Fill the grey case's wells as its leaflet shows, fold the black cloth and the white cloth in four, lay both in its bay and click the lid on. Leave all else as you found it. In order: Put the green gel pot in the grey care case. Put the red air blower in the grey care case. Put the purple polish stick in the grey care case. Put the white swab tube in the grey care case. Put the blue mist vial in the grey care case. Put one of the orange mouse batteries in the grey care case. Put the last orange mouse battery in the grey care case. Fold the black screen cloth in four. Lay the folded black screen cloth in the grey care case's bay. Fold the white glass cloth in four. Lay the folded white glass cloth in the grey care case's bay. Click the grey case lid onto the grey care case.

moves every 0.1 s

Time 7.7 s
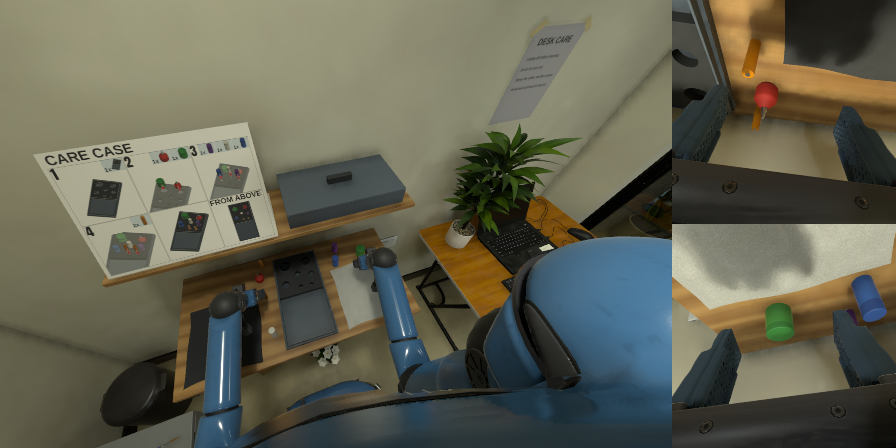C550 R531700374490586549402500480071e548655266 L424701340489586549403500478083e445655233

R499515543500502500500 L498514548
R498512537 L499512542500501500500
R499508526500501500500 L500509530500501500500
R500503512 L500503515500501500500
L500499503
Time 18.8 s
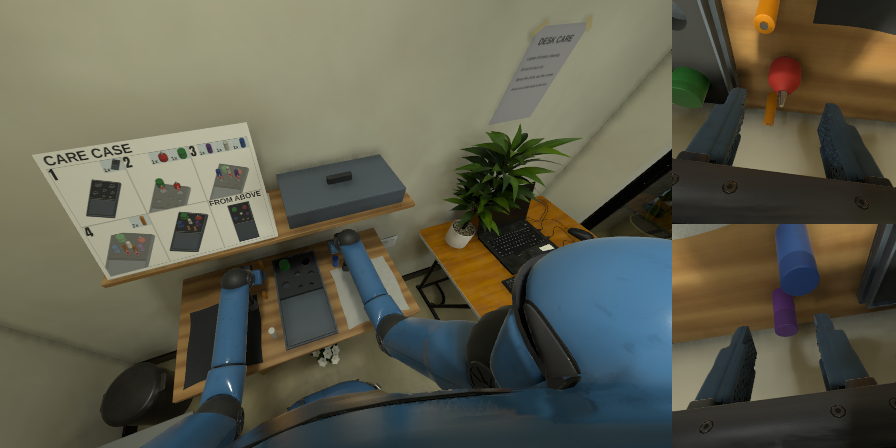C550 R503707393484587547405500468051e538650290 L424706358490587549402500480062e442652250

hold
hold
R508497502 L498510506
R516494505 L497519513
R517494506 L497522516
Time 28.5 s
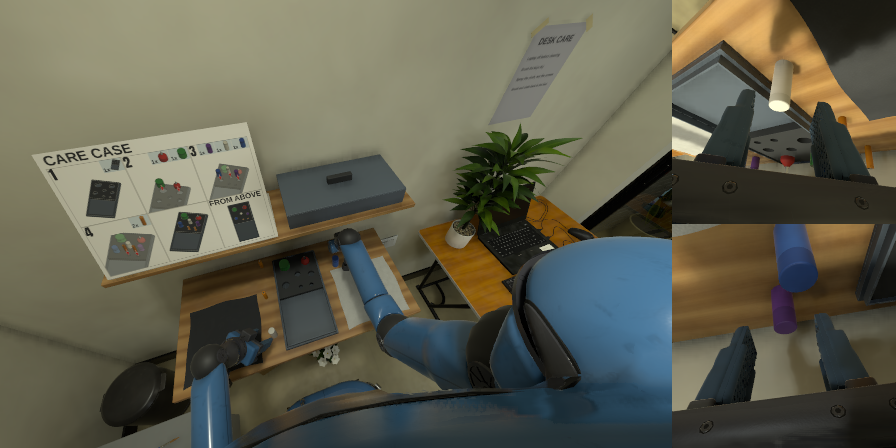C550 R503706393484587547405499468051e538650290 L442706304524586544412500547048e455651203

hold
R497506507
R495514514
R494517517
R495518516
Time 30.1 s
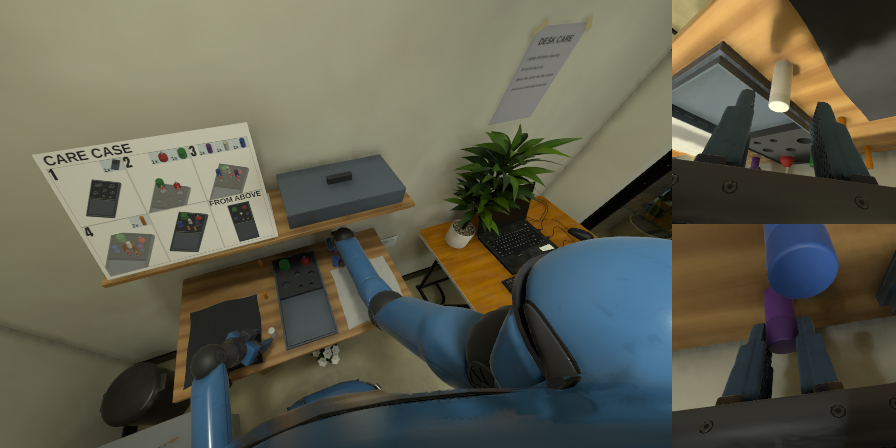C550 R499717403484586548405500468024e534643303 L442706304524586544412500547048e455651203

R500497499
R499484498
R495472494500499500500
R484476481500496500500
R474487467500494500500
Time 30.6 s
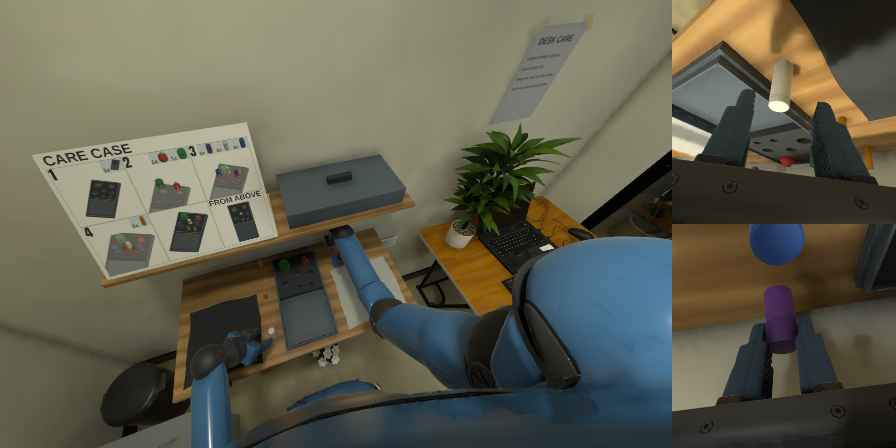C550 R496708399482587547406500465024e534646297 L442706304524586544412500547048e455651202

R469495461500493500500
R468498460500492500500
R468500460500492500500
R469502462500492500500
R476507470499494500500
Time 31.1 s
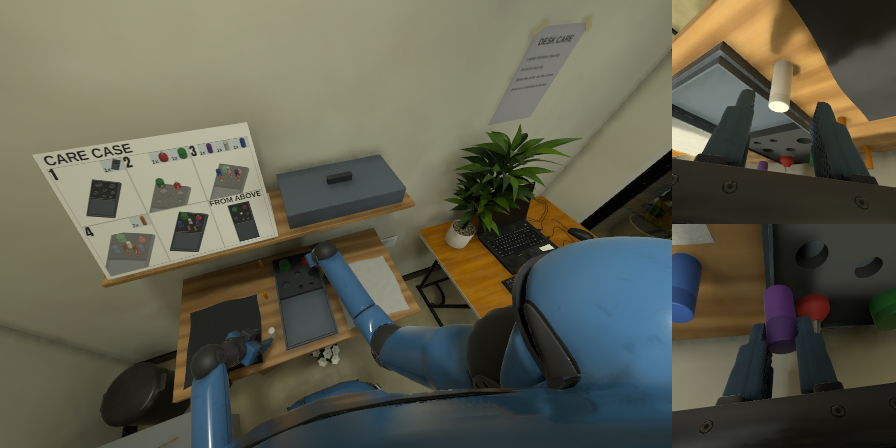C550 R479707377476586544412501452024e535651283 L442706304524586544412500547048e455651203

R484510480499496501500
R493507490
R498502497
hold
hold
hold
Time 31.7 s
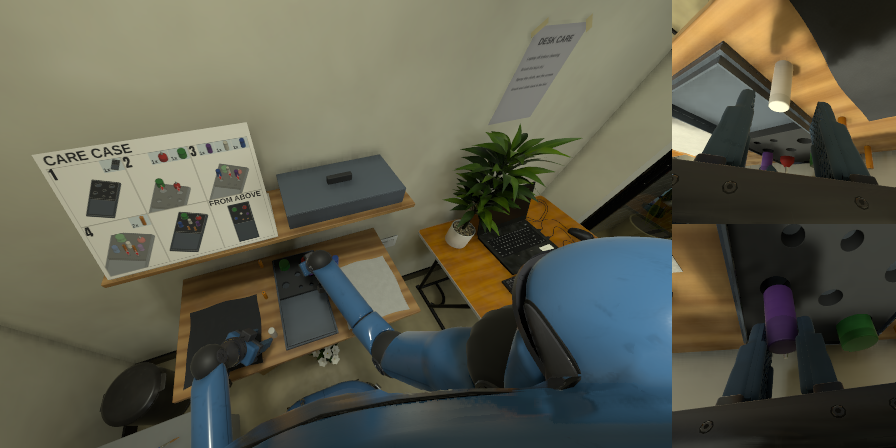C550 R474710372474587543414499449024e535652281 L442706304524586544412500547048e455651203

hold
hold
R500499500
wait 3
R500501500
R501503501
R501504501
R500505500
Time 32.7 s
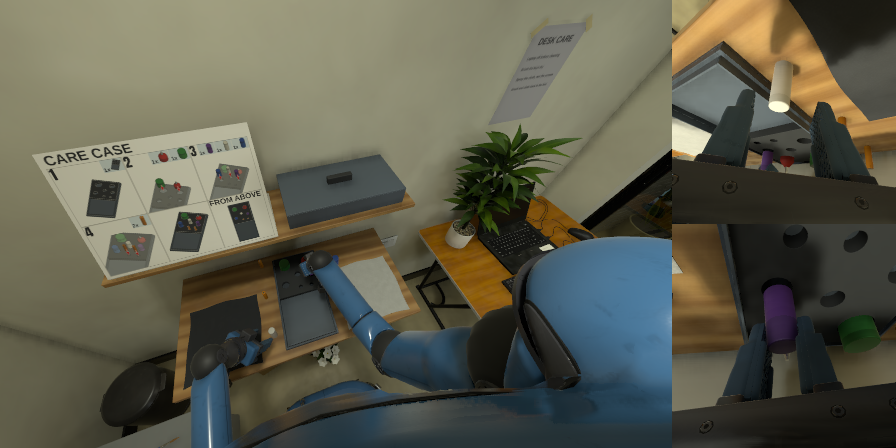C550 R475711372474587543414499449024e534652281 L442706304524586544412500547048e455651203

R500506500
R500506500
R500505500
R500505500
R500505500
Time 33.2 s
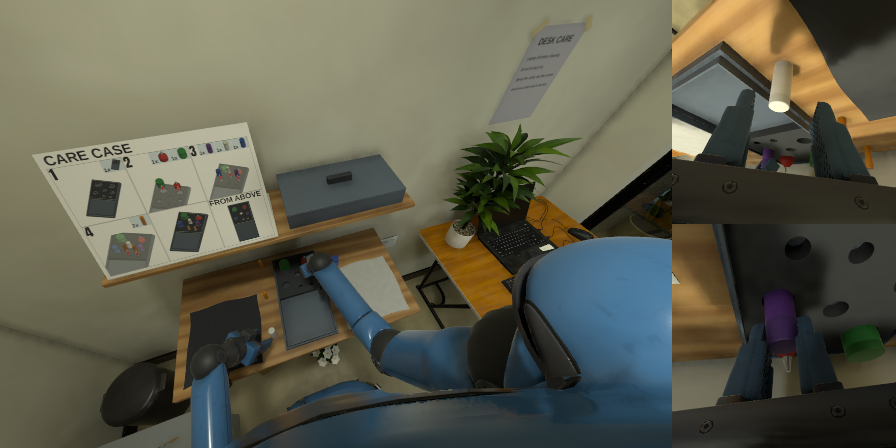C550 R474714372474587543414499449024e534651282 L442706304524586544412500547048e455651203

R501505499
hold
R500501500
hold
hold
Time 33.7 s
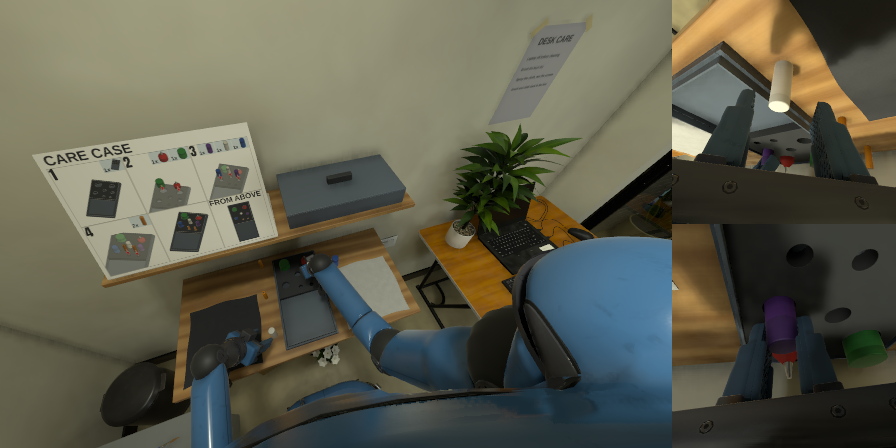C550 R475716372474587543414499449024e534651282 L442706304524586544412500547048e455651203

R500500499500500500510 L503507506
L507514513
R500500500 L509516515
L509516515
L508515514
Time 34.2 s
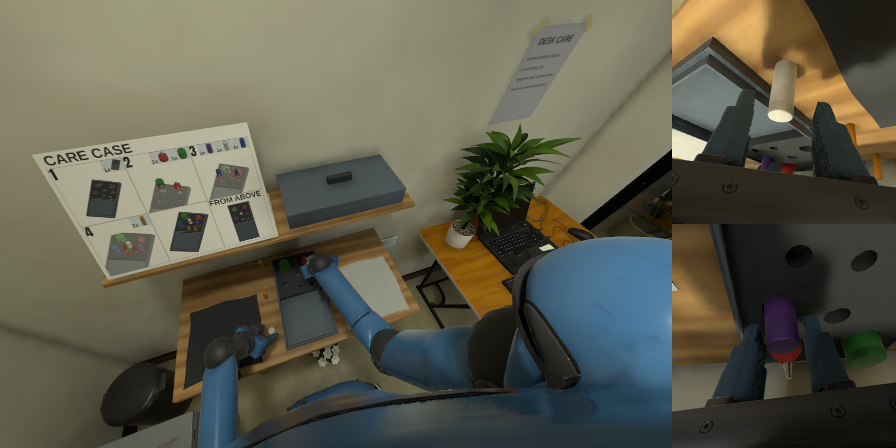C550 R475716372474587543414499449034e534651282 L446713310524587544412500547048e451653207

R501497500500500500520 L507512511499500500460
R503484500 L504506505499500500460
R508473501500501500500 L501501501500500500460
R524477503500504500500
R540488505500507499500 L500500499500500500460
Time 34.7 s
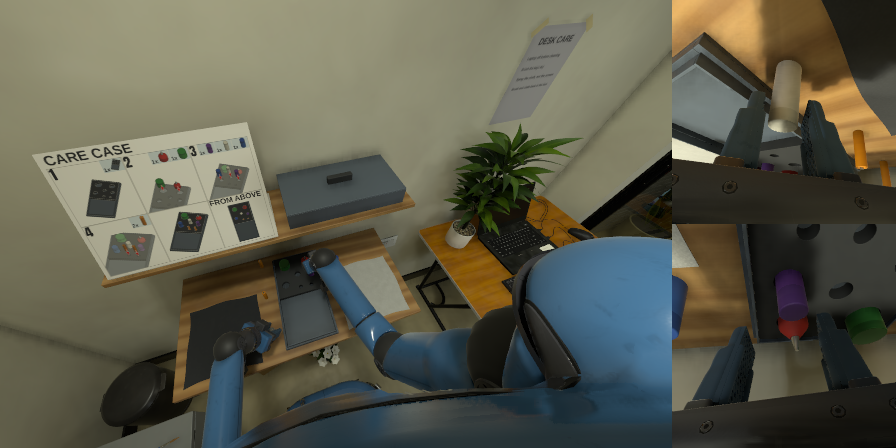C550 R480707373475587543413499451054e537652280 L448716313524587544412500547025e450653210

R548496507500509499500
R548499508501509500500
R540500506501507500500
R529500504500505499500
R515500502500503499500 L500500500
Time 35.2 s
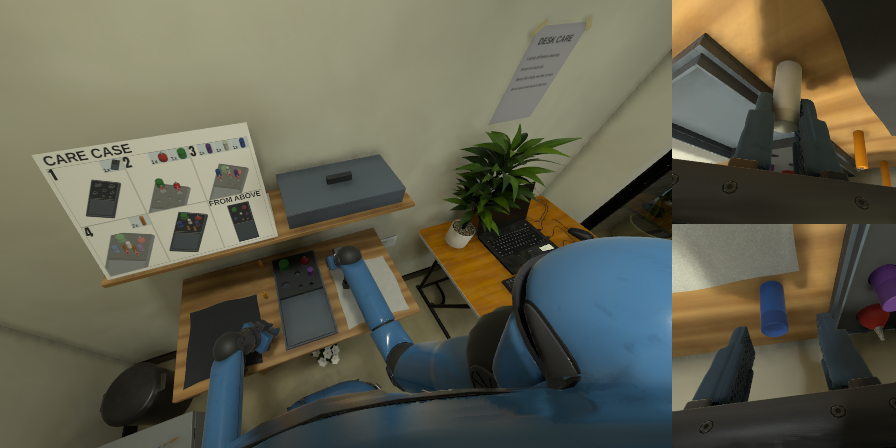C550 R502706376482587547407500464054e543654274 L447716313524587543412500547021e449653210

L500497501
L500484502
L502472507501499500500
L506477523500495500500
L510487539500491500500
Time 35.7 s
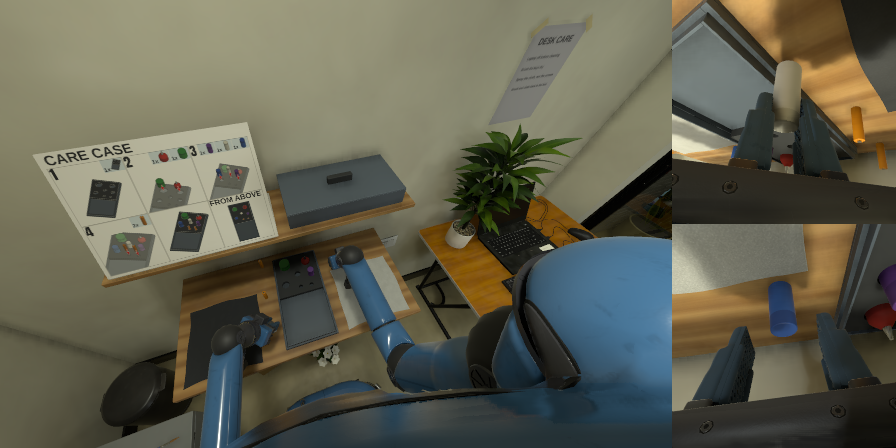C550 R504706376483587547406501465054e543654274 L448708318522587545410500544021e448654213

L511494547500489500500
L511498549500489500500
L511500549500489500500
L512500548500489500500
L512499547500489500500
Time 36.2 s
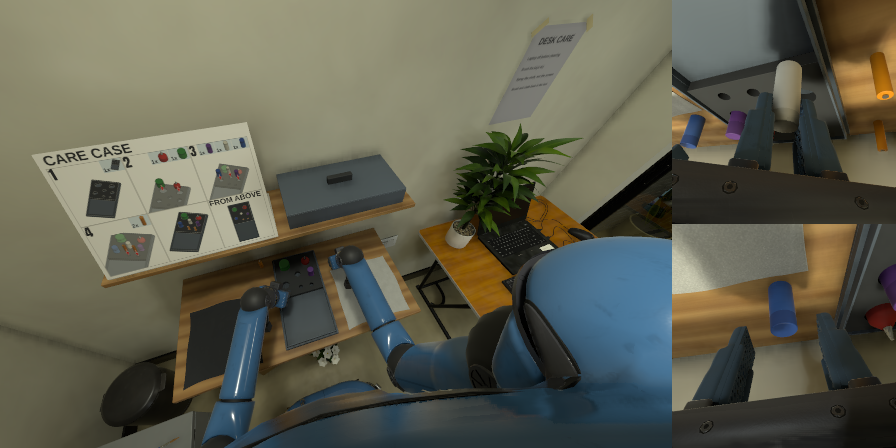C550 R504706376483587547406501465054e543654274 L455707345512587548403500524021e446655237

L511499547500489500500
L511499548501489500500
L511501545501490500500
L508506534500492500500
L505509522500495500500
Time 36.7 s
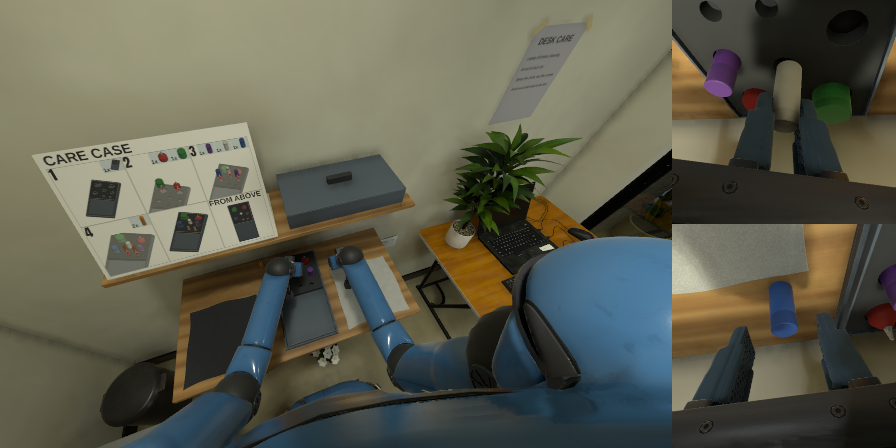C550 R503706376483587547406501465054e543654274 L461708369502587549400500505021e450648261

L502506510500498500500
L500501502
hold
hold
hold
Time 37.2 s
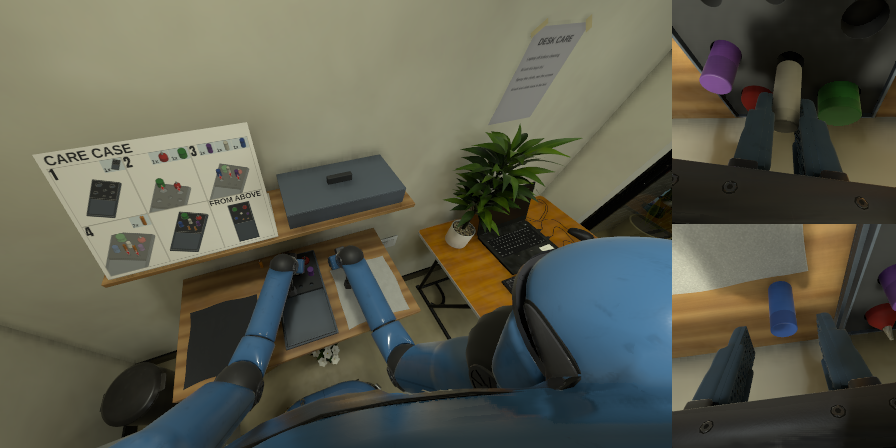C550 R504706376483587547406501465054e543654274 L462709372502587550400500503021e451647265

L500502499
L499503499
L499504499
L500505499
L500505500
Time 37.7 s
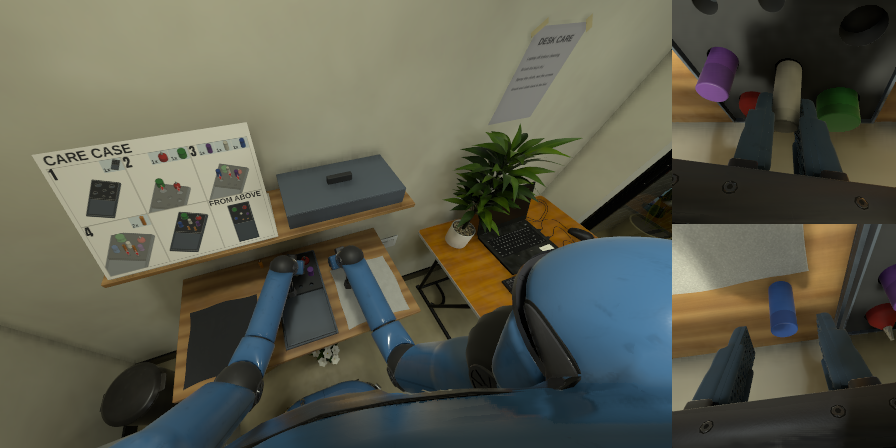C550 R503706376483587547406501465054e543654274 L462712372502587549400500503021e451647264

L500505500
L500505500
L500505500
L500505500
L500504499
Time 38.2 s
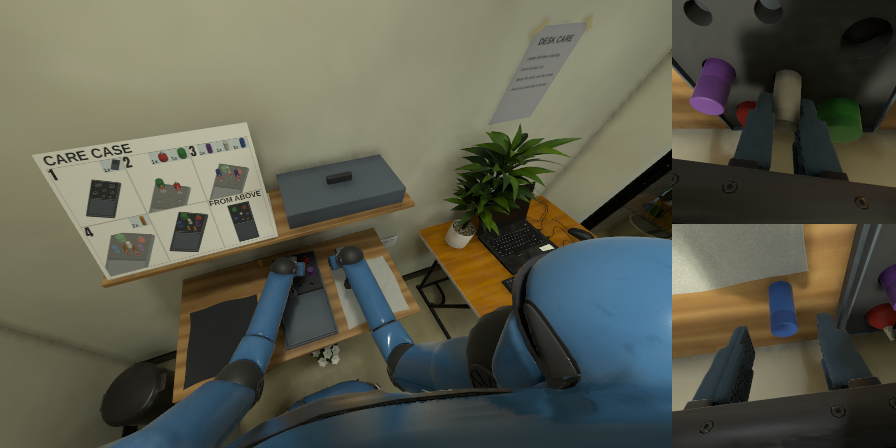C550 R503706376483587547406501465054e543654274 L461715372502587549400500503021e451647265

hold
hold
hold
R498506506 L500500500500500500510
R496513513
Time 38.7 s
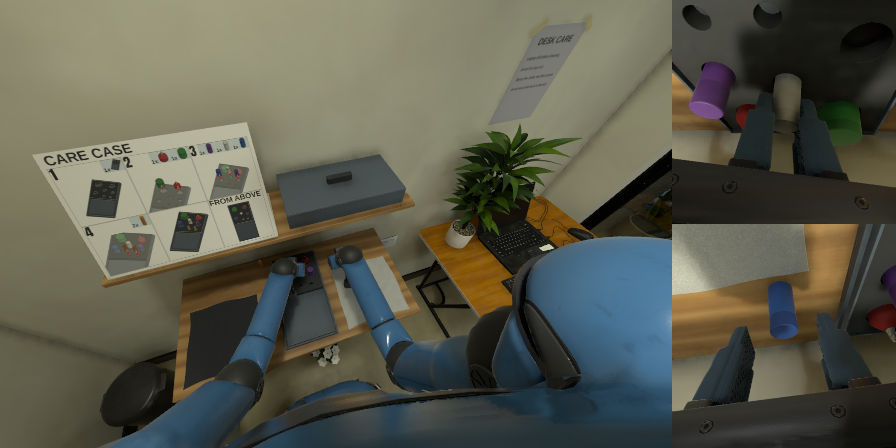C550 R503708378483587547406501465054e543654275 L461715372502587550400500503021e451647265

R495516516
R494516516
R495514514
R496511511500500500460 L500497500500500500509
R498506506500500500460 L500485498
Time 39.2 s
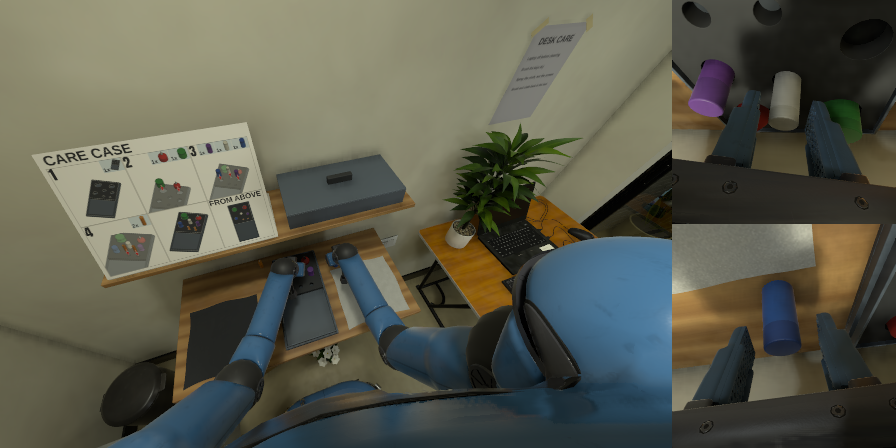C550 R500716385483587547406501465054e539651284 L461714371501587549400500503040e451647265

R499501501500500500460 L499475493
L492479482500499500500
R500499499500500500460 L482489475
R500499499500500500466 L469497486500498500500
L458500503
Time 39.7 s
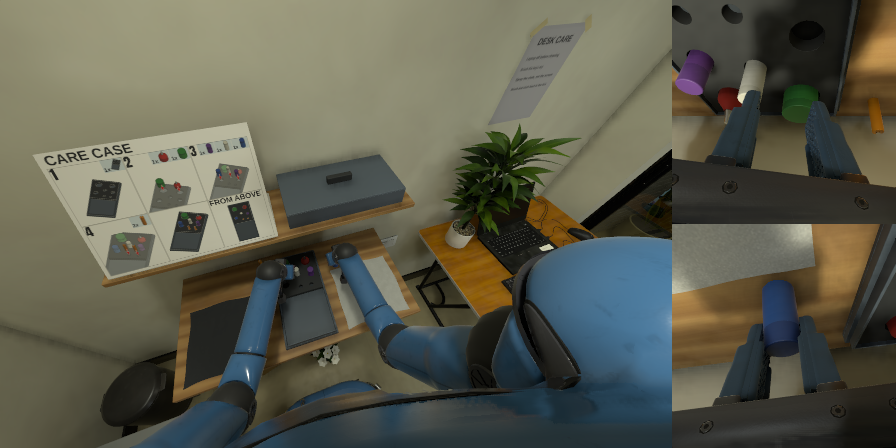C550 R500716386483587547406500465027e539651285 L451706365500587550400500501040e448651256

L454501512500498500500
L454500513500497501500
L455500513500497501500
R501497500 L458500511500497500500
R500484500 L465499508
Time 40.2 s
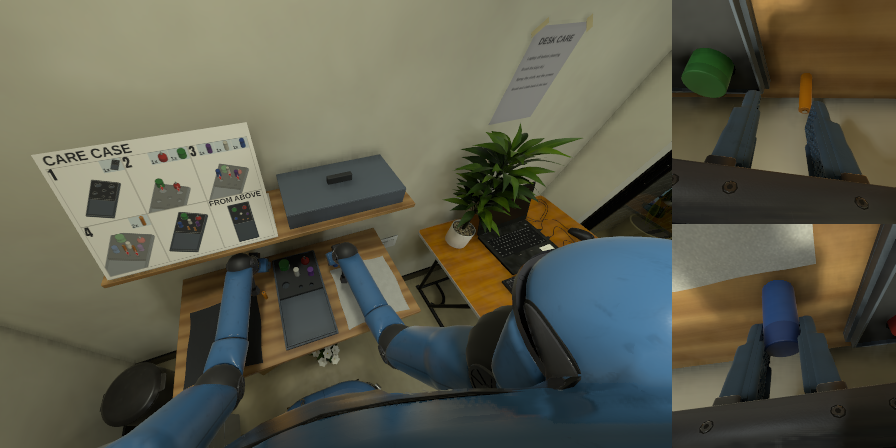C550 R500715385483587547406500465027e539651284 L427707372498587550400500496040e441647263

R498470499 L474498506500499500500
R491463495500498500500 L487499503
R483463490500497500500 L496499501
R471474485500495500500
R461488480500492500500
